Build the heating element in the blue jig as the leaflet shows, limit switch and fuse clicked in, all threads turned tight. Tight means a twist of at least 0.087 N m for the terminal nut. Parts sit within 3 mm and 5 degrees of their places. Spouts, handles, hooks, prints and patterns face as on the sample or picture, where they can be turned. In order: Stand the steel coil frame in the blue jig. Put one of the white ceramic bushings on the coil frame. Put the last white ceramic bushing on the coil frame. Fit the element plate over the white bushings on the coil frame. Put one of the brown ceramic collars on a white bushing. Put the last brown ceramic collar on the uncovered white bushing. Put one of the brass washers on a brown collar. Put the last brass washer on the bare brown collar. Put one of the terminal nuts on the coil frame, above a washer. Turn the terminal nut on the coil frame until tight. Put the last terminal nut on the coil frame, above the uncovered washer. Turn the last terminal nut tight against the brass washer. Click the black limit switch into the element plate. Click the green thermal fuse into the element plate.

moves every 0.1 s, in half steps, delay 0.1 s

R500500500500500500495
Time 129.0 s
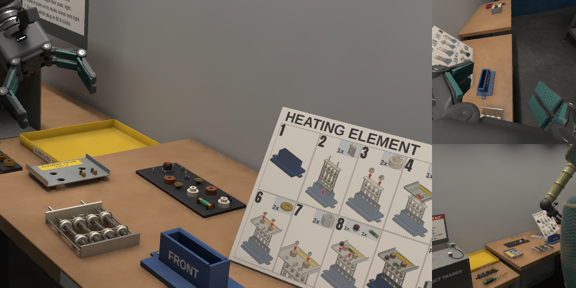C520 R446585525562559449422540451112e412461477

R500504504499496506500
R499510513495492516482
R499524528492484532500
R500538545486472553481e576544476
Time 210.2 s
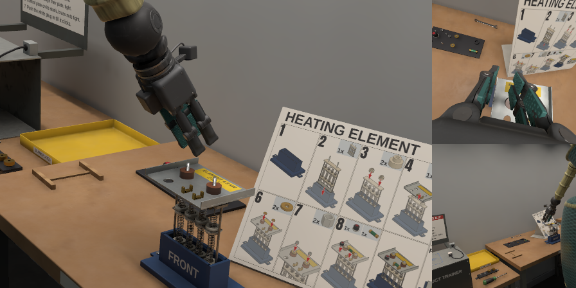C520 R501602547545583533559499420032e415464482

R504536596500472500500
R503536598502472501500
R504538599502472501500e574556506
R505538595503474499500e572560509
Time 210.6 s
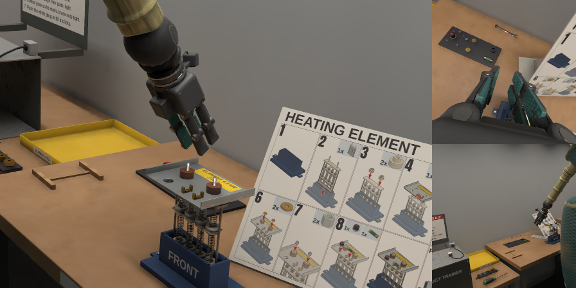C520 R502610568537583541575499434029e431475484

R503536598501474498500e579570502
R503536598500472500500e582580497
R507538596502472501500
R507538596502472501497
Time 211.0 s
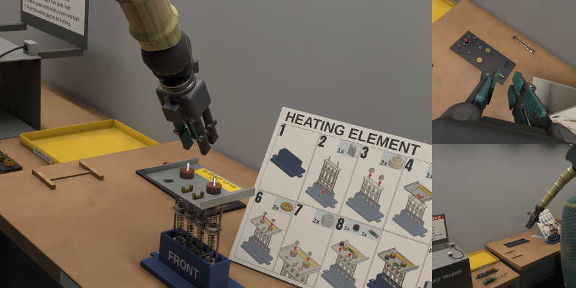C520 R503616587530584546585499448029e444487484

R504536596503472499500
R504536596503474499500
R503538598503474499500e557606526
R504538596503474499500e550608533
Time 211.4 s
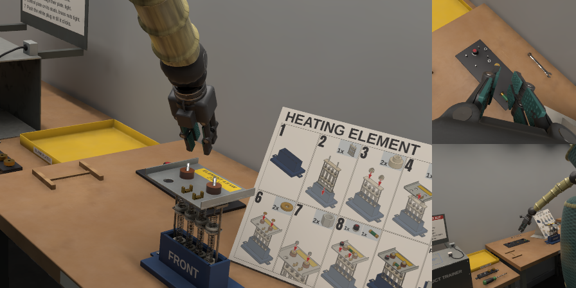C520 R505625610518584552595499468026e463515487

R504542580502478501500e538598533
R503546560502482501500
R498542537
R499534516501496498500
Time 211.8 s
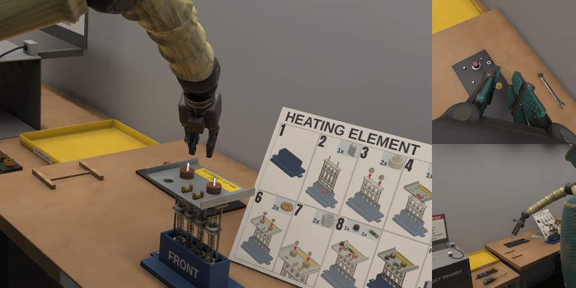C520 R506635626509584554598500483026e469532494

R497518505501498498500
hold
hold
hold
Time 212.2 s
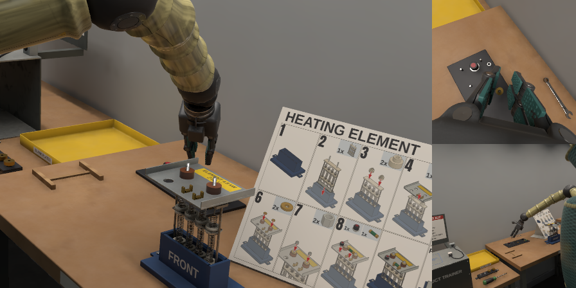C520 R506638627509583555599500484026e470534495

R491490492500500500509
R480476483500500500531
R464458471
R453446462500498500522
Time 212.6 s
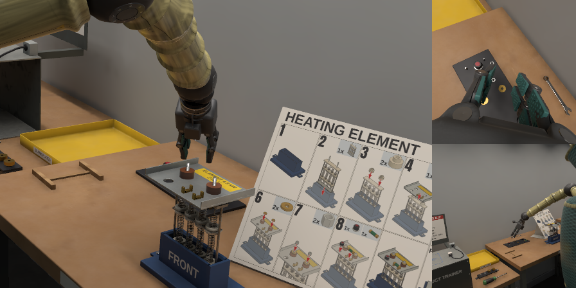C520 R502633623509583555599500484057e468527491

R460454466
R474470477
R486486492
hold
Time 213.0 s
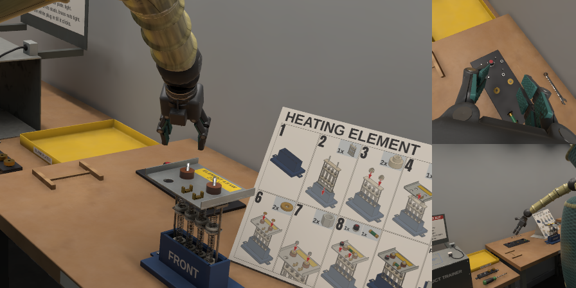C520 R495626618509583555599499484066e465519486

hold
R500500500
R500502500500500500489e497494505
R499514502
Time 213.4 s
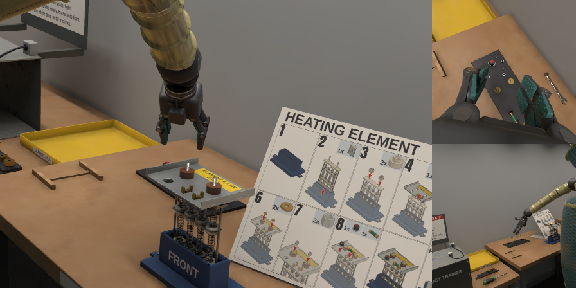C520 R495626618509583555599500484064e465519486

R499528502500500500471
R500546500
R498554499500500500482
R498554499
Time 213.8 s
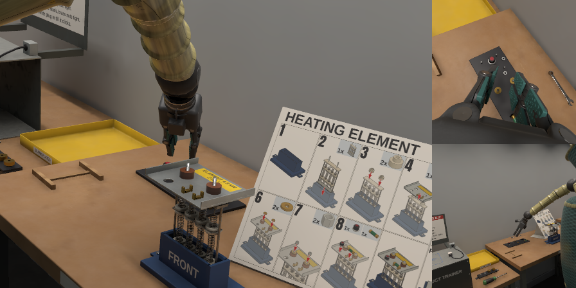C520 R495635618509583555599500485026e466523489

R500546500
R498540499
R498534499
R499528502
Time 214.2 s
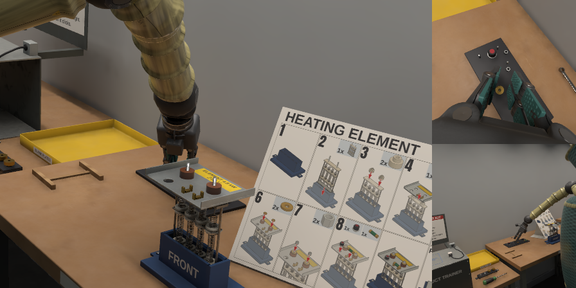C520 R495644618509583555599500485026e468527492

R499524502
R500516500
R500510500
hold
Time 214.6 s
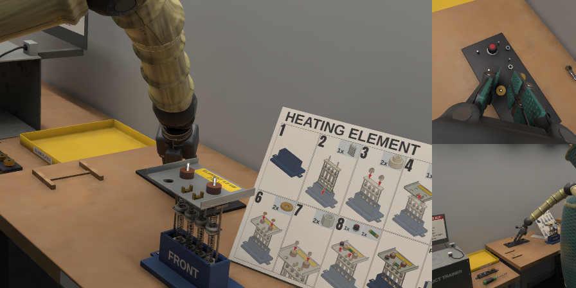C520 R495649618509583555599500485026e468529494

hold
hold
R500500500500500500487
hold
hold
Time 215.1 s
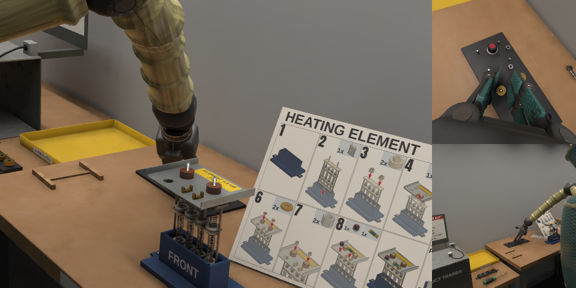C520 R495649618509583555599500485023e468529494

hold
hold
R500498500500500500492
hold
hold
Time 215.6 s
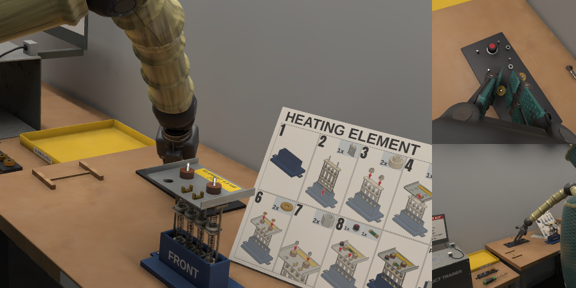C520 R495649618509583555599500485019e468529494

hold
R500484500
R499466497e491474492
R502444489500502500500e488460481
R502432478498504499500e488454467
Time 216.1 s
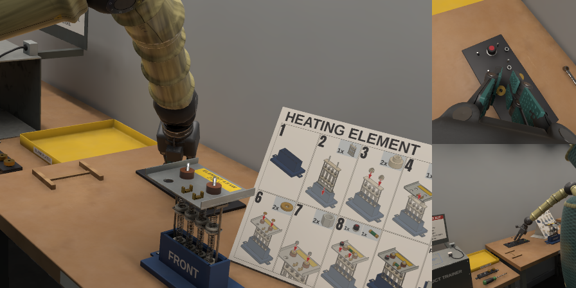C520 R496645618509583555599500484019e467527493

R507428455498506499500e484444450
R513434433500512500500
R517438419499514502500
R517444412497514501500
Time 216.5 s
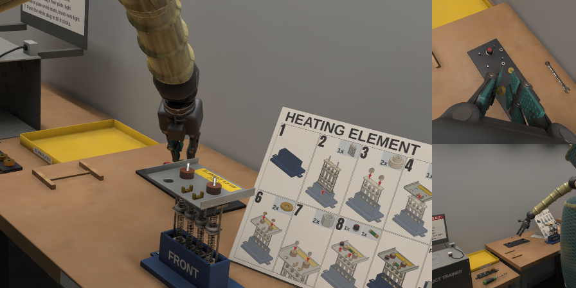C520 R498629606513583554597499477019e462511479

R518446410497516501500
R518446410499516502500e467442432
R516448409497516501500e465446431
R517450407497516501500e464452428
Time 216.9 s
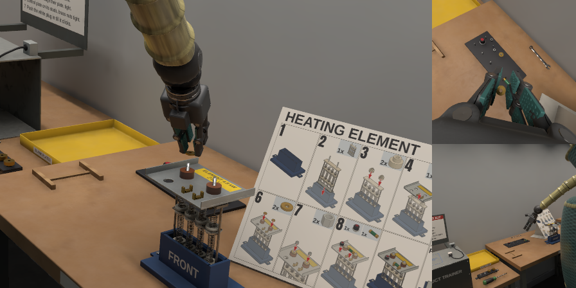C520 R501617587519583552594500466019e455498464

R518454406497516501500
R520456404500516500500
R520460404500516500500
R519464401498516499500
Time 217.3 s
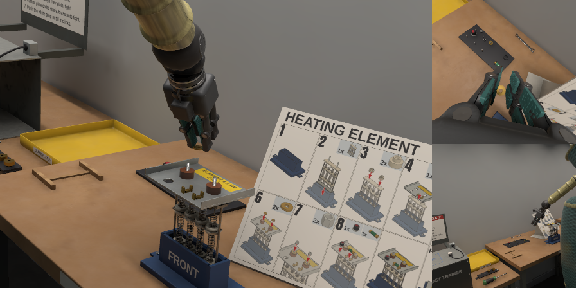C520 R505607566525583549589500455019e447490447

R520468399498516499500e458472431
R520470399500516500500e459478430
R520472399500516500500
R522472400498516499500
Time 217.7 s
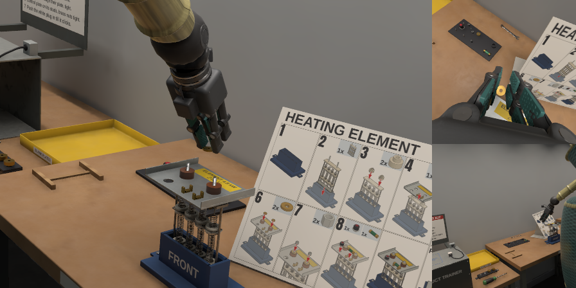C520 R508601547530583547584500446019e440486434

R520476404497516501500
R516482413500514500500
R511500444500510500500
R507516474e492492505
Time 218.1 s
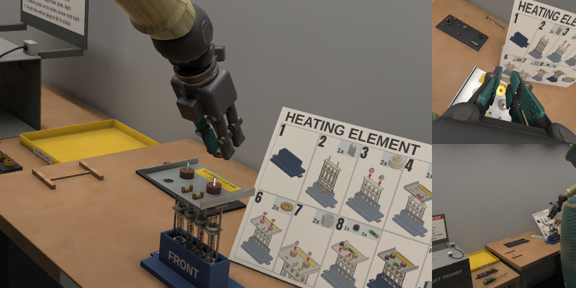C520 R512596526535583544578500437019e432485418

R503516495e499490516
Re500496507
hold
hold
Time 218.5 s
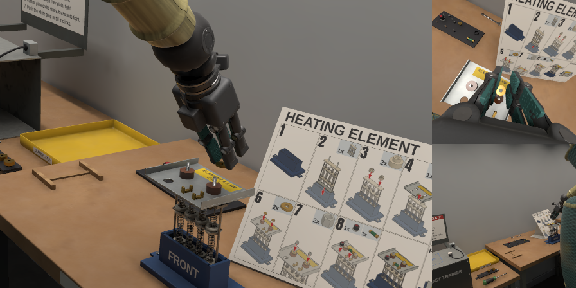C520 R513598523536583543577500436019e432484419

R495504492
R490506486
R487506483
R491508485
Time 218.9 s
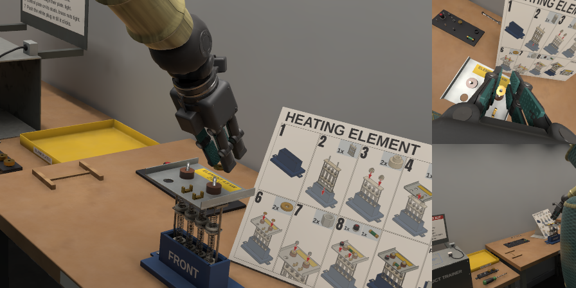C520 R512599521536583543577500436019e430484417

R495510492
R498510499
R499510502
R497510501
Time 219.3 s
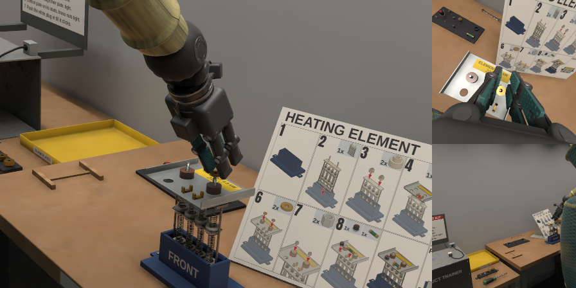C520 R511601519536583543577500436019e430484417

R498508499
R500506500
R500504500
hold
